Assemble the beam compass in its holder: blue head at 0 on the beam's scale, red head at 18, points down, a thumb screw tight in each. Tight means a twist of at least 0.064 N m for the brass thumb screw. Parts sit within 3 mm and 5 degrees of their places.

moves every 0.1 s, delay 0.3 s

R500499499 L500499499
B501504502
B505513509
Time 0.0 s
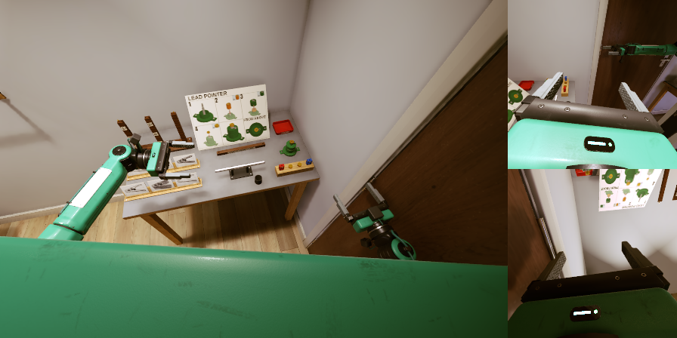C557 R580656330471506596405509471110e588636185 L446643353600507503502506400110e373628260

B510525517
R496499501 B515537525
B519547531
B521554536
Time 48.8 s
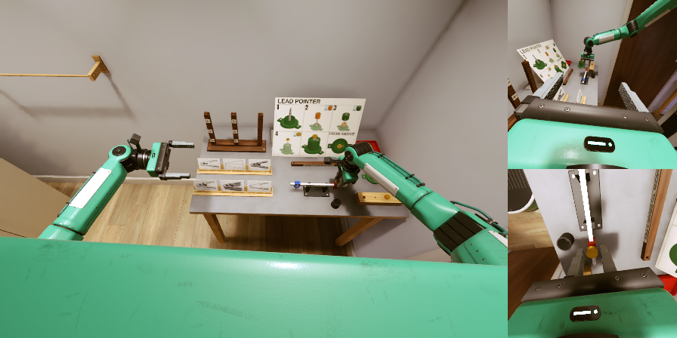C558 R592703362500600500477500597031e619617278 L446643352600507503502506400110e373628259

R500499499500461500500e503492507
R500499499500474501500
R500499499500488501500
hold
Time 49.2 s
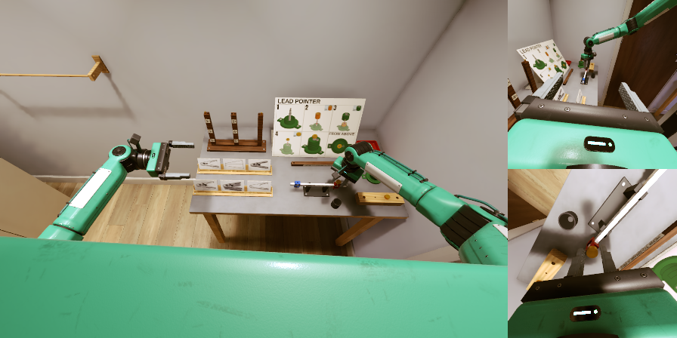C558 R592703362500600500417500555031e621613281 L446643352600507503502506400110e373628259

hold
R500499499501501500469
hold
hold
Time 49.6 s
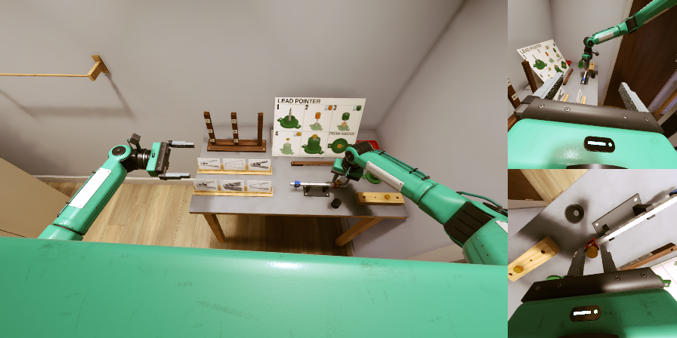C558 R592703362500600500409500541031e622612281 L446643352600507503502506400110e373628259

hold
R500499499500502500500
R500499499500512500500
R500499499500525500500
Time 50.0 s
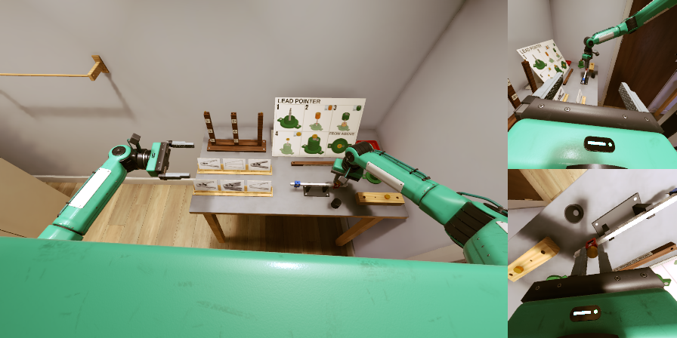C558 R592703362500600501409499541021e622612281 L446643352600507503502506400110e373628259

R500499499500539500500
R500499499500549500500
R500499499500554500500
R500499499500554500500
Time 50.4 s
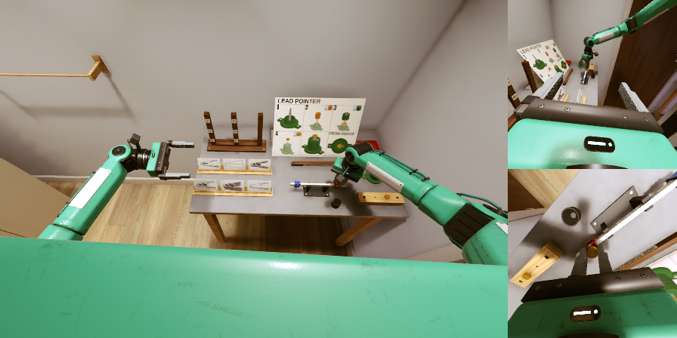C558 R592703362500600500418499557021e621613280 L446643352600507503502506400110e373628259

R500499499500554500500
R500499499499555500500
R500499499500555500500
R499499499500554499500e491508498
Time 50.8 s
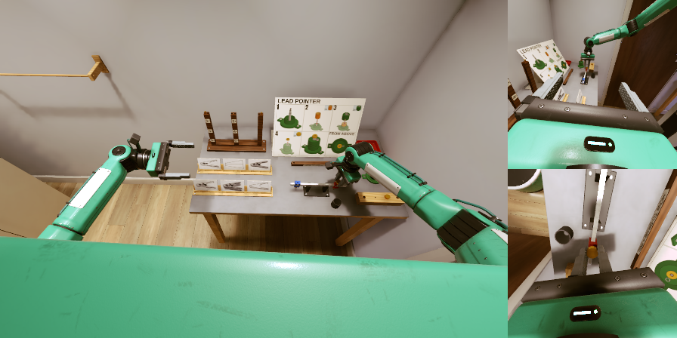C558 R592703362500600501491499600021e618618277 L446643352600507503502506400110e373628259

R500499499500554499500
R500499499500554500500
R500500499500554500500
R500499499500555500500
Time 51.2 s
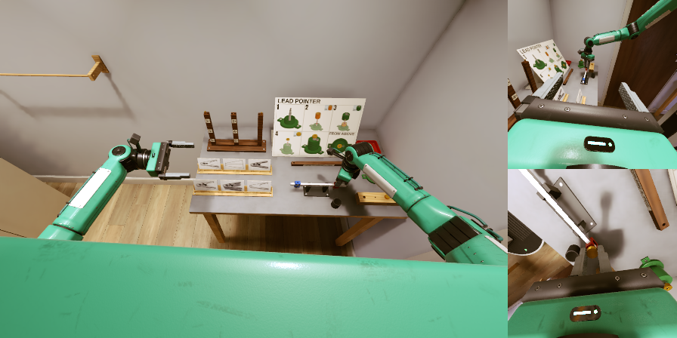C558 R592703362501600500567500575021e615622275 L446643352600507503502506400110e373628259

R500499499500555500500
R500499499500554500500
R500500499501554499500
R500500499500554499500
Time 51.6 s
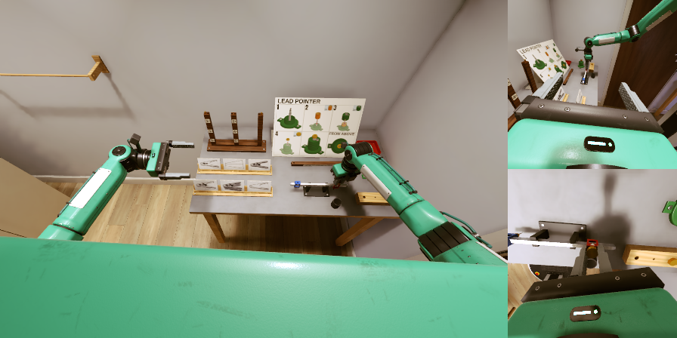C558 R592703362500600499599500512021e611626273 L446643352600507503502506400110e373628259

R500499499500554500500e485510498
R500499499500555500500
R500499499501555500500
R499499499501554500500
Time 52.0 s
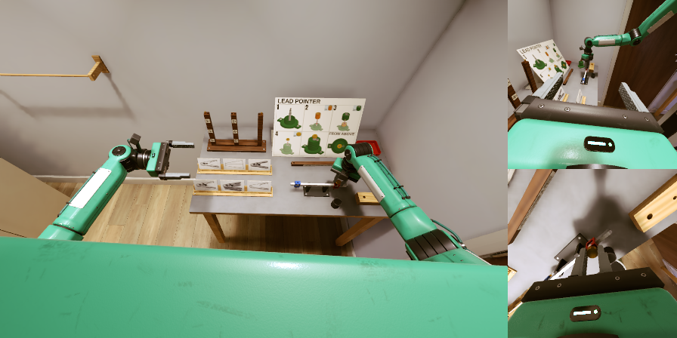C558 R592703362500600499570499429021e603632271 L446643352600507503502506400110e373628259

R500499499500554499500
R500499500500552499500e480507502
R500500500500544500500
R500500499500533500500
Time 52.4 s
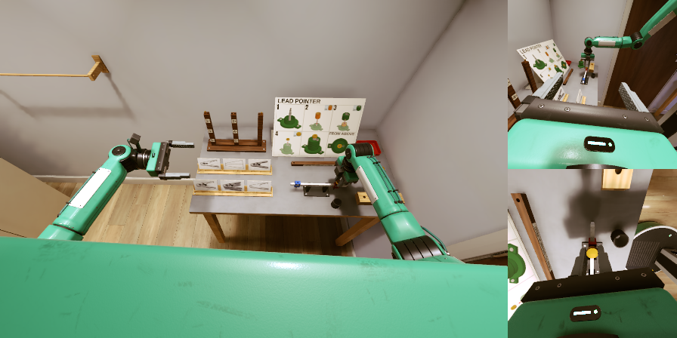C558 R592703362499600500496500400021e595637269 L446643352600507503502506400110e373628259

R500499499500518500500
R500499499500506500500
hold
hold
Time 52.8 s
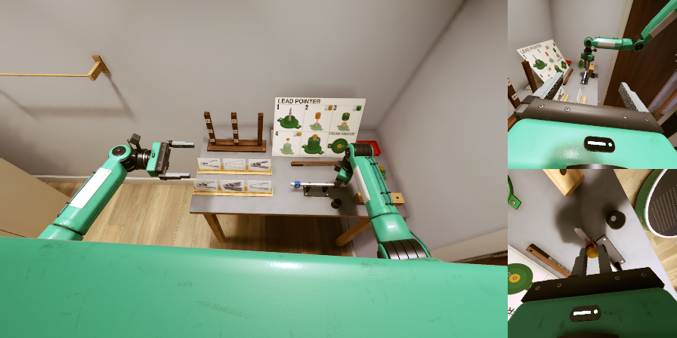C558 R592703362499600500441499419021e589639269 L446643352600507503502506400110e373628259

R501499499500500500511
hold
hold
hold
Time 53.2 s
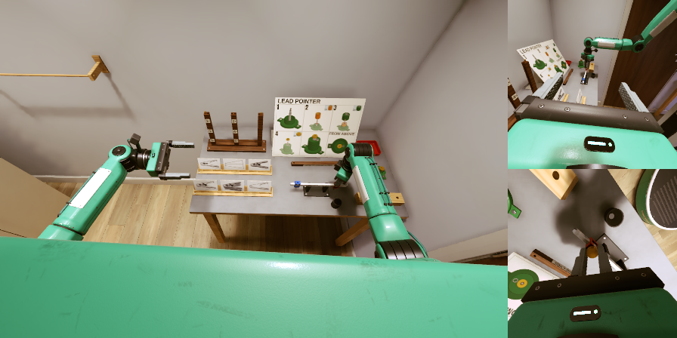C558 R592703362499600500440499420025e589639269 L446643352600507503502506400110e373628259

R500499499501493500500
R500499499501481500500
R500500499500468500500
R501499499500455500500
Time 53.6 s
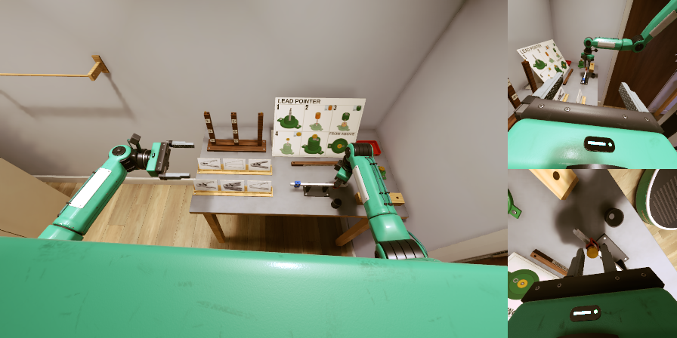C558 R592703362500600500443500418032e590639269 L446643352600507503502506400110e373628259

R501499499500448500500e523489505
R501499499500446500500
R501499499500446501500
R500499499500446501500
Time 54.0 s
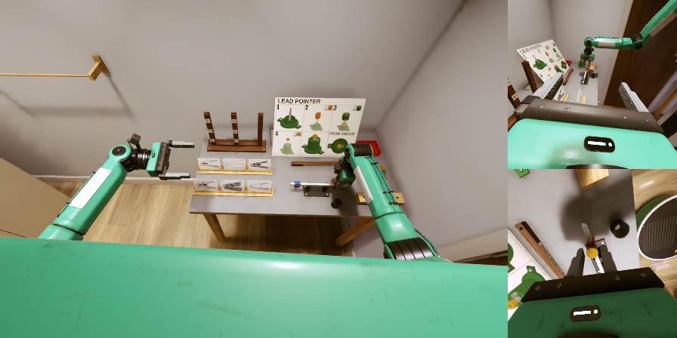C558 R592703362500600500491500400032e594638269 L446643352600507503502506400110e373628259

R500499499500446500500
R500499499500445500500
R501499499499445501500
R500499499500446501500
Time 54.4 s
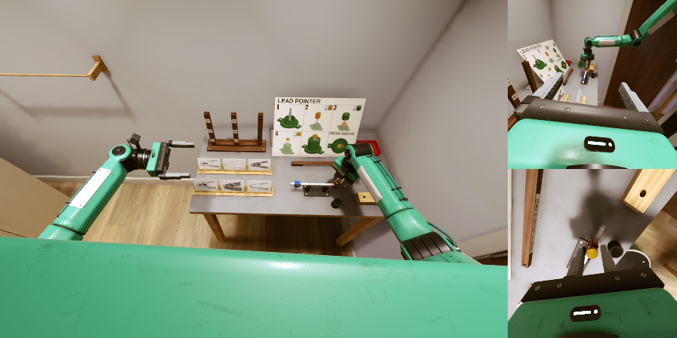C558 R592703362501600500573500432032e605632271 L446643352600507503502506400110e373628259

R500499499500446500500
R500499499500446500500
R500498500500446501500e511486509
R501499499500446500500
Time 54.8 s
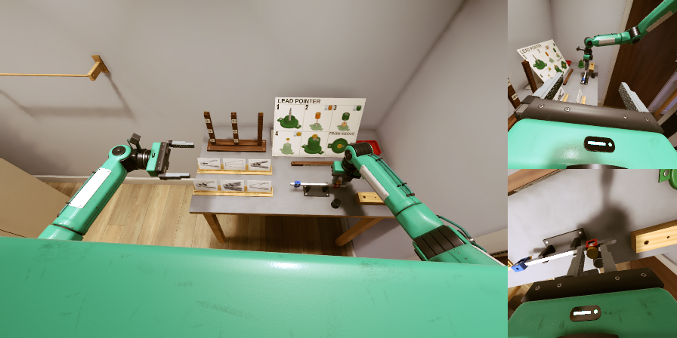C558 R592703362501600500600499507032e611627273 L446643352600507503502506400110e373628259

R501499499500446500500
R500499499500446500500
R500498499500445500500
R500499499500445501500
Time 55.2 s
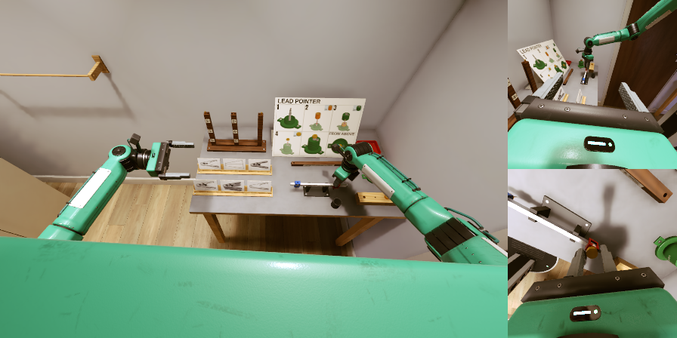C558 R592703362501600500571499570032e615623275 L446643352600507503502506400110e373628259

R500499499500446501500
R500499499500446500500
R500499499500446500500
R500499499500446500500
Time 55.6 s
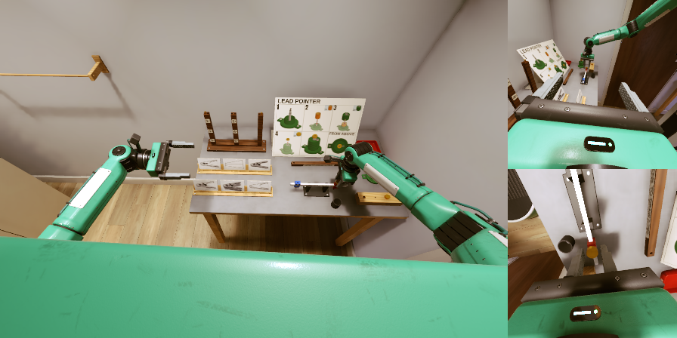C558 R592703362500600500487500599032e619617278 L446643352600507503502506400110e373628259

R500498500500451500500
R500499499500461501500
R500499499500475501500
R500499498500489500500
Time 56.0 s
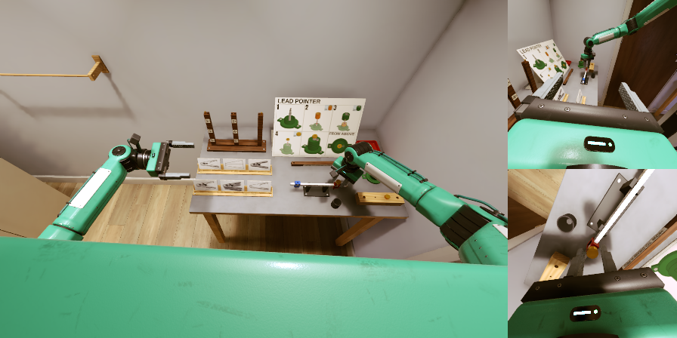C558 R592703362500600500421500561032e621613280 L446643352600507503502506400110e373628259

R500499499501497500500
hold
hold
R500499499500500500469
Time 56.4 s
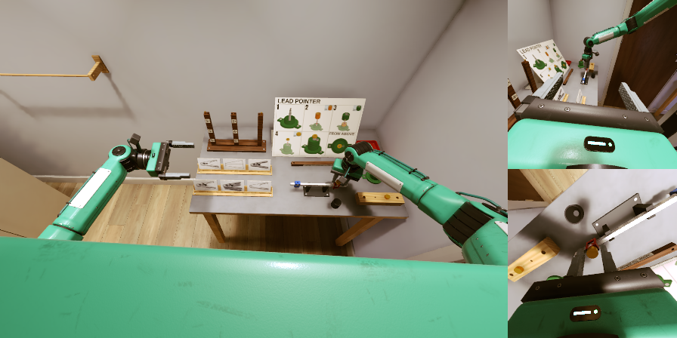C558 R592703362500600500409500541032e621612281 L446643352600507503502506400110e373628259

hold
hold
hold
R500499499500502500500
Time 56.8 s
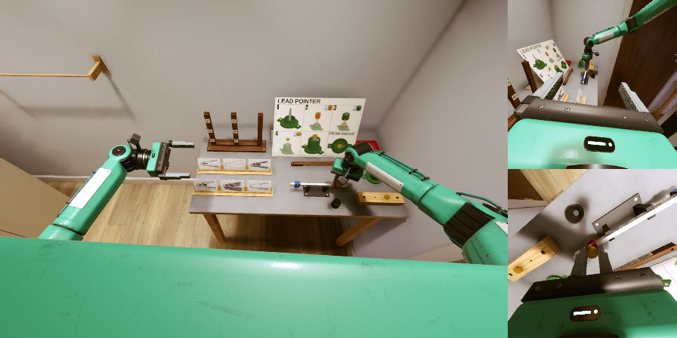C558 R592703362500600500409500541021e621612280 L446643352600507503502506400110e373628259

R500499499500513500500
R500499499500526500500
R500499499500539500500
R500499499500549500500e495506499
R500499499500553500500
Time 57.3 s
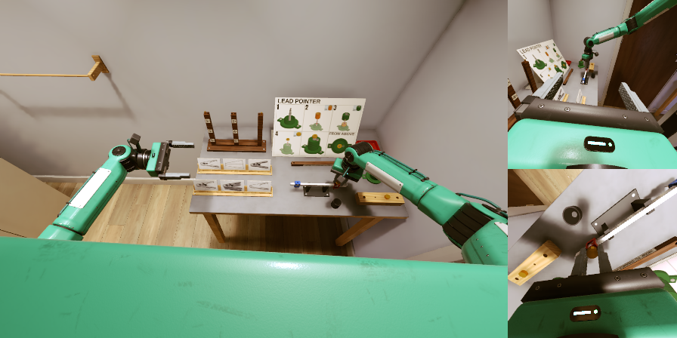C558 R592703362500600500415500553021e621613280 L446643352600507503502506400110e373628259

R500499499500554500500
R500499499500555500500
R500499499500555500500
R500499499500554499500
